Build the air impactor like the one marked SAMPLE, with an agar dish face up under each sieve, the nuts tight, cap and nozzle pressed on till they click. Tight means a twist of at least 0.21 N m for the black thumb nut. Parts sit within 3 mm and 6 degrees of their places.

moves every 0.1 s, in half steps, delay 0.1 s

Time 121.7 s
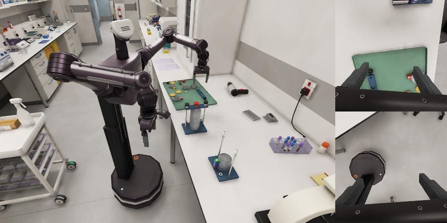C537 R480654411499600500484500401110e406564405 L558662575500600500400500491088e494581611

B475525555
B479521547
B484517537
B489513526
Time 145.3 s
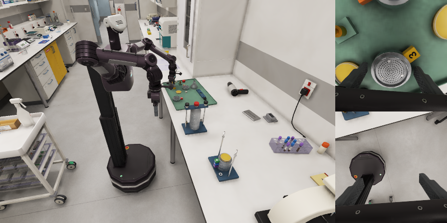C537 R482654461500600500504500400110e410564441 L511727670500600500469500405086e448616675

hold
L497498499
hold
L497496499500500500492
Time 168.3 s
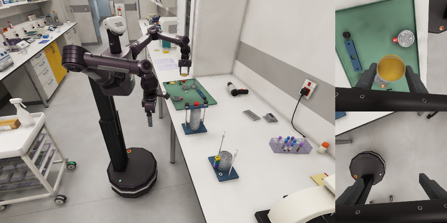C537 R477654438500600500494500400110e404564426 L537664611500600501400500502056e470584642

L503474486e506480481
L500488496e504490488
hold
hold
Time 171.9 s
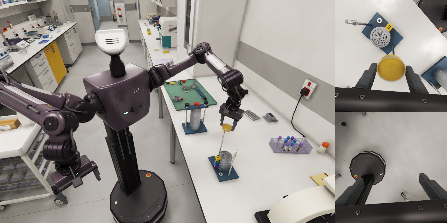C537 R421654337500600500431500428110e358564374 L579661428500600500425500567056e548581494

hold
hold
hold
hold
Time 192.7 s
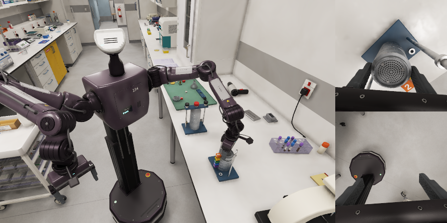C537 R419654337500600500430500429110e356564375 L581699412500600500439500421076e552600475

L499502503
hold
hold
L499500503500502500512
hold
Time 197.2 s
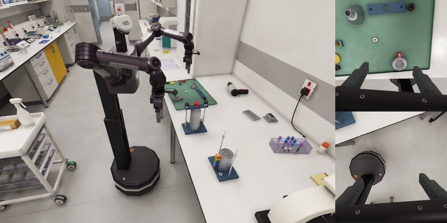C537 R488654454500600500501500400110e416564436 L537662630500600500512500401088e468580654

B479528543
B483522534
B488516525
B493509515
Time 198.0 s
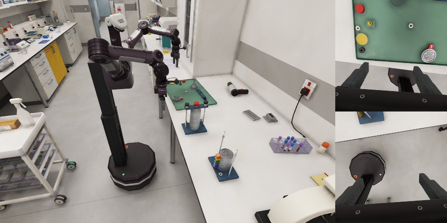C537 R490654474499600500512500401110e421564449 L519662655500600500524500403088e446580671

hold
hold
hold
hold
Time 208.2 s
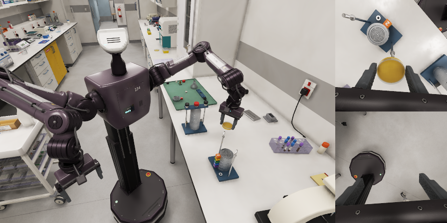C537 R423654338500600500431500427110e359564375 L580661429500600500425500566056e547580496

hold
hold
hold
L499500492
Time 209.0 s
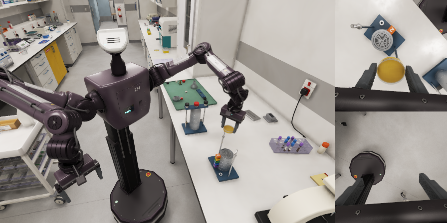C537 R423654338500600500431500427110e359564375 L580662419500600500426500567056e548580486

L498550443
L498572467
L499586492
L500584504e512536487
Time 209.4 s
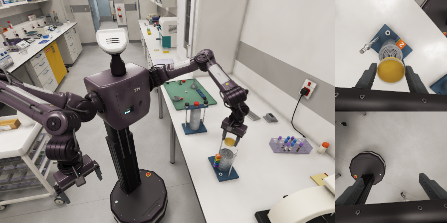C537 R423654337500600501431500427110e359564375 L579678410500600501426500567056e550588477

L500570506
L499548503
L498530501
L498512501
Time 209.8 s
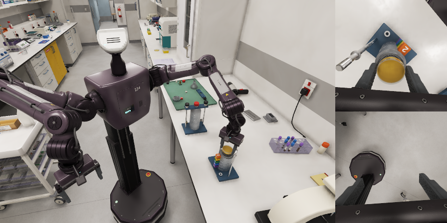C537 R423654338500600500431500427110e359564375 L579689411500600500426500567056e551592476

hold
Le501508497
hold
L500500504
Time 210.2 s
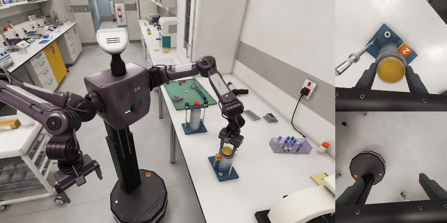C537 R423654338500600500431500427110e359564375 L579690411500600500426500567056e552594476

hold
hold
L500502504
L500508504
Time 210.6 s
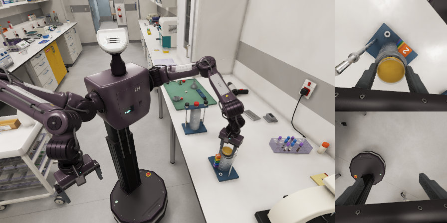C537 R423654337500600500431500427110e359564375 L579690411500600500426500567056e552594476

L500512504
L501514504e503518492
L501514502e505522496
L499512503e504522494
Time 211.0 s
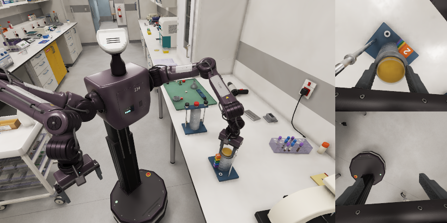C537 R423654337500600500431500427110e359564375 L580693411500600500426500567056e552597476

hold
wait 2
L499502503500500500512
hold
hold
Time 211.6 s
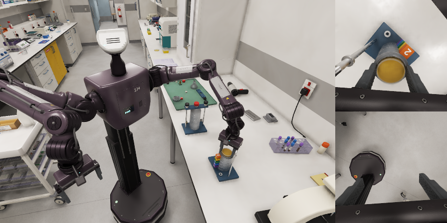C537 R423654337500600500431500427110e359564375 L580694411500600500426500567056e553598476

hold
hold
hold
L497496503
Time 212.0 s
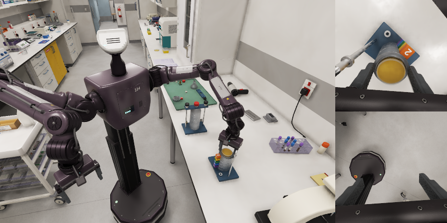C537 R423654337500600500431500427110e359564375 L580694411500600500426500567068e553598476

L497486503
L499472503
L499450503
L499428503
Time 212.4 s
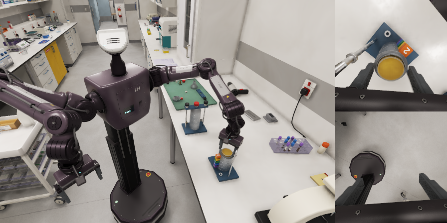C537 R423654337500600500431500427110e359564375 L580690411500600500426500567068e553597477

L499410503
L498402507e485452499
L496412519e482446509
L494432534e483454524
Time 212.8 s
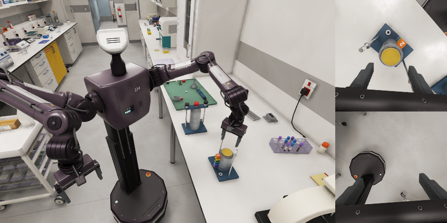C537 R423654337500600500431500427110e359564375 L580671412501600500426501567068e550588479

L491456555
L491474566e495482555
L494488556e495486543
L495496536e494490524
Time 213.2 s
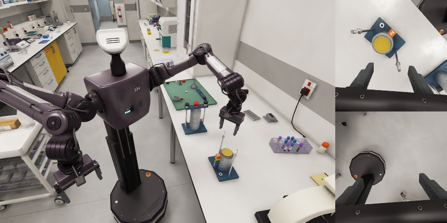C537 R423654338500600500431500427110e359564375 L578662424501600500426501567068e548580492

L496500517e496494506
hold
hold
hold
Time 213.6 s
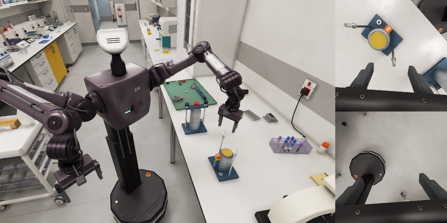C537 R423654337500600500431500427110e359564375 L578662426500600500426500567068e547579493

L498498505
B497503506
B492508517
B486514530
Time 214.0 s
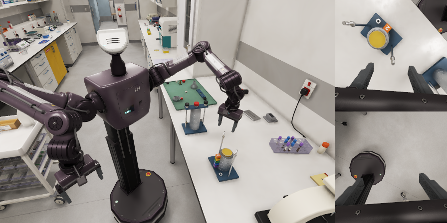C537 R425655338500600501433501426110e361564376 L578662430500600501424500565068e546579498

B480519542
B475523552
B471526560
B467529567
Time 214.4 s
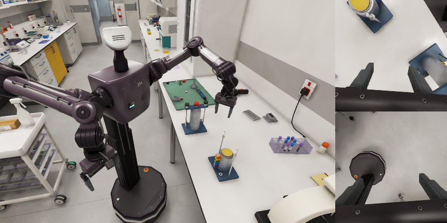C537 R440654352500600500443500418110e369564379 L580662463500600500416500555068e541579521

B464531572
B463533575
B463533576
B463532575
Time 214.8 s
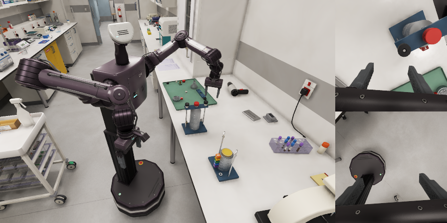C537 R464654382500600500465500406110e390564391 L571662524500600500405500532068e517579574

B465530571
B468528565
B472525558
B477522549
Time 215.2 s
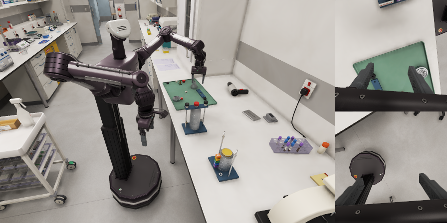C537 R477654410500600500485500401110e403564404 L553662571500600500401500513068e490579608

B482517539
B487512527
B493507515
hold
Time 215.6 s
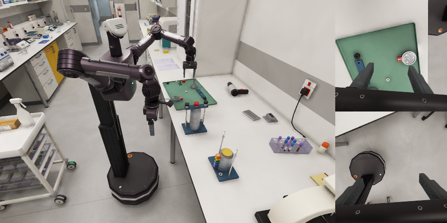C537 R481654423500600500494500400110e409564410 L542662590500600500400500504068e476579621

hold
hold
hold
hold
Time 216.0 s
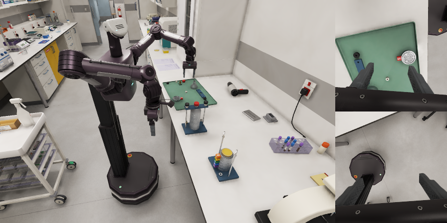C537 R481654421499600500494500400110e408564410 L543662588500600500400500504068e477579621

hold
hold
hold
hold
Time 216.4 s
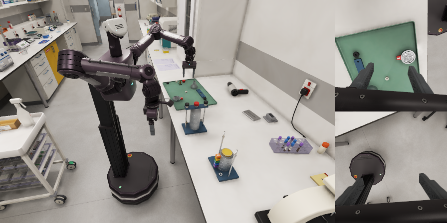C537 R481654422500600500494500400110e408564410 L543662589500600500400500504068e476579621

hold
L493508503
L486522508500502500500
L476542516500510500500
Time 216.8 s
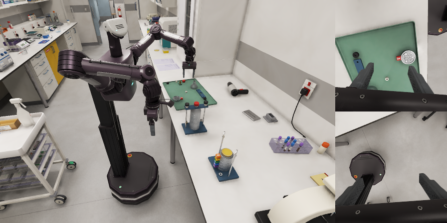C537 R481654422500600500494500400110e408564410 L542664589500600500400500504068e476580622

L470560522500518500524
L463578527500524500500
L458588529500532500500
L456592530499536498500e484560542
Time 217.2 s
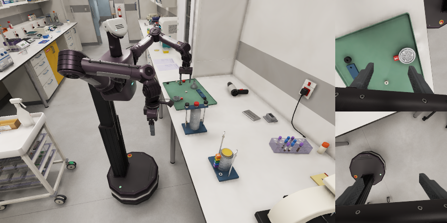C537 R481654422500600500494500400110e408564410 L534681595500600501403500523076e473587630

L456592530499534498500e480568544
L454594530500534500500e483568534
L455590528500534500500e483568528
L461580526500528500500e480558525
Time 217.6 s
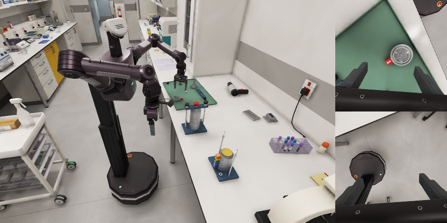C537 R481654422500600500494500400110e408564410 L525702601500600500412500548092e468603638

L468566523500520500500e485544516
L478546515499510498500e487528511
L484528508499504498500e493518505
L491512504
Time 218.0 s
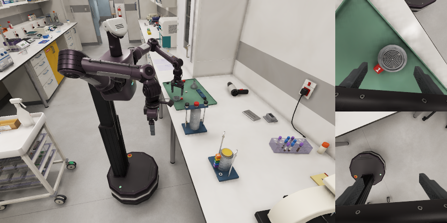C537 R481654422500600500494500400110e408564410 L520713605500600500417500556092e465610641

hold
hold
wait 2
L498506501
L497516499e510512494
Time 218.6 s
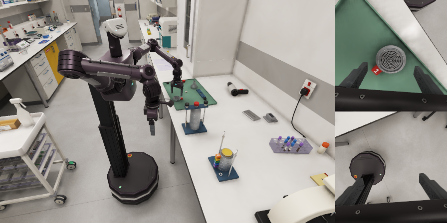C537 R481654422500600500494500400110e408564410 L520713605500600500417500556092e464610641

L497530499e512522493
L499540498
L500544500
L498540501
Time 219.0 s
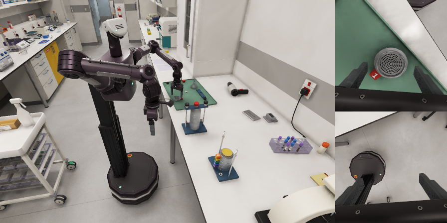C537 R481654422500600500494500400110e408564410 L520721605500600500417500556092e467614640

L497530499
L497518499500500500477
L498506501
hold
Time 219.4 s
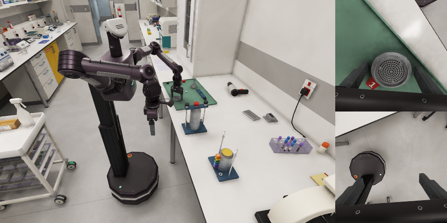C537 R481654422500600500494500400110e408564410 L520727605500600500417500556092e469616639

hold
hold
hold
hold
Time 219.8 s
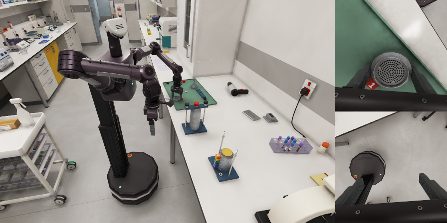C537 R481654422500600500494500400110e408564410 L520727605500600500417500556076e469616639

L498488501500500500492
L498474501
L499452498500502500500
L501434497502510499500
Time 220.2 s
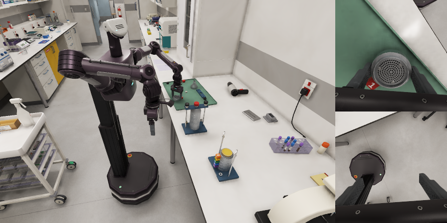C537 R481654422500600500494500400110e408564410 L520723605500600500417500556076e468615640

L504430494500532500500
L510434492500552500500
L514442492500562500500
L516448492500564500500e515474488
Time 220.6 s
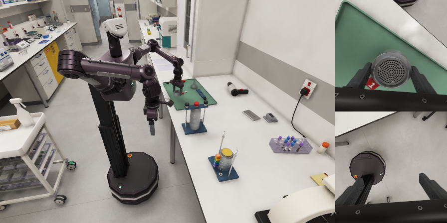C537 R481654422500600500494500400110e408564410 L522707603500600500442500581076e465610641

L515452490500564500500
L515454490500564500500
L517454489500564500500
L517452489500564500500
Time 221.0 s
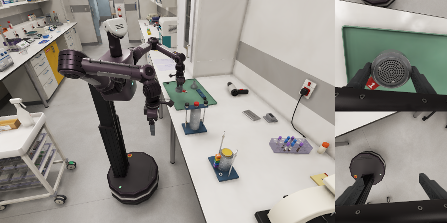C537 R481654422500600500494500400110e408564410 L527697601500600500487500599076e467605639

L515452490500564500500
L517454489500564500500
L517454489500564500500e515472484
L517452489502564499500e516470481
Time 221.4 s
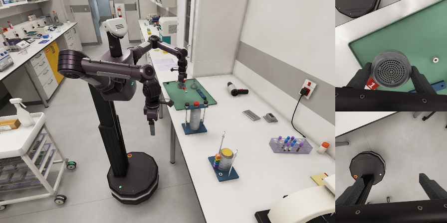C537 R481654422500600500494500400110e408564410 L531687599500600500536500593076e470600637

L517454489502564499500e514470482
L517454489500564500500e513460478
L518452491500564500500e512458476
L517452489500564500500e512466476
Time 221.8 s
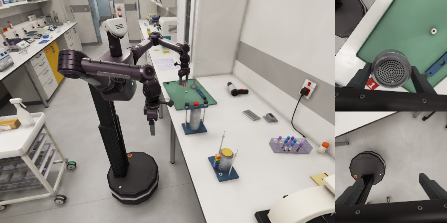C537 R481654422500600500494500400110e408564410 L535677597500600500576499565076e472592632

L515454490500564500500
L515454490500564500500
L517452489500556500500e511460468
L517452489500544500500e510454464
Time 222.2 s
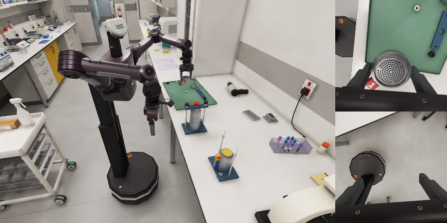C537 R481654422500600500494500400110e408564410 L539667594500600500597500524076e474585627

L514460492500526500500
L509472495500512500500
L502486499
hold
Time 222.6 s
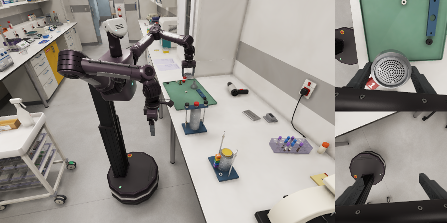C537 R481654422500600500494500400110e408564410 L542661593500600500599500511076e475581624

L498498501
hold
hold
B503497494
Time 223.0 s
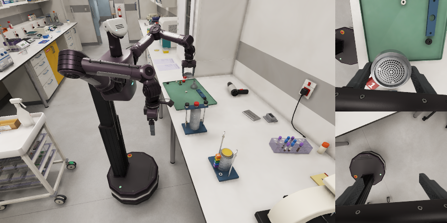C537 R481654422500600500494500400110e408564410 L542661593500600500599500511076e475581624

B508492483
B513486470
B517480459
L500498489 B521475449
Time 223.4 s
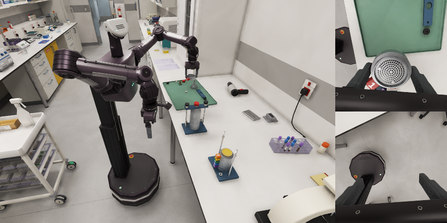C537 R478654414500600500487500401110e406564406 L550661580500600500600500505076e483581617

B525471441
B528467434
B530465429
B530463426
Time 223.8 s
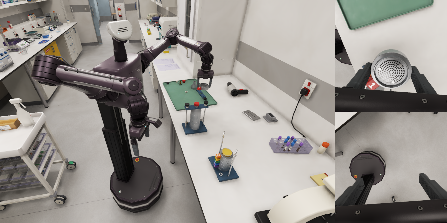C537 R464654383500600500466500406110e391564392 L571661530500600500599500483076e515581578

B531463424
B531463425
B530464427
B527467433
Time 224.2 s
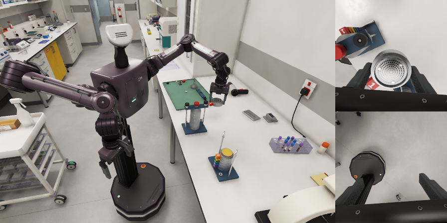C537 R443654356500600500446500416110e373564381 L580661474500600500592500461076e536581535

B525471440
B522475448
B518479458
B513485468
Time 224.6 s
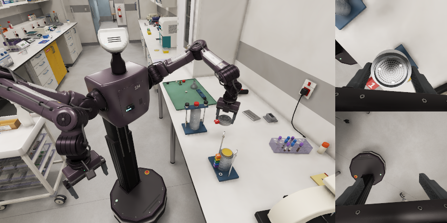C537 R424654339500600501433500426110e359564376 L578661434500600501584500447076e545581501

B508491480
hold
hold
hold
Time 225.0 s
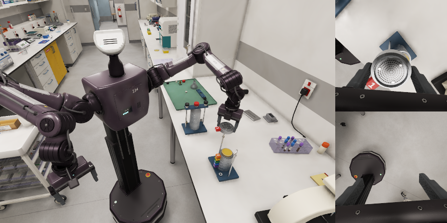C537 R419654336500600501430500429110e356564376 L577661426500600500583500444076e547581494

hold
hold
hold
hold
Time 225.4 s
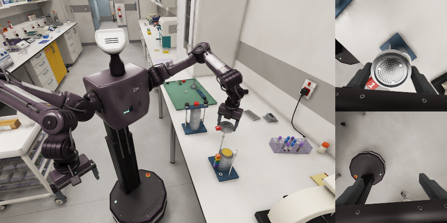C537 R420654337500600500430500428110e357564375 L577661426500600500583500444076e547581494

hold
hold
hold
L502498493
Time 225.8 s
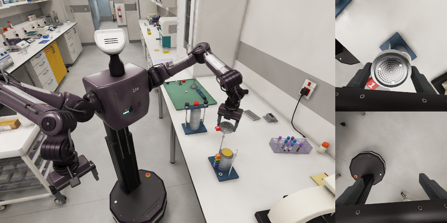C537 R419654337500600500430500428110e356564375 L577661426500600500583500444076e547581494

L505500479
L508508459
L509516445500498500500
L508530448
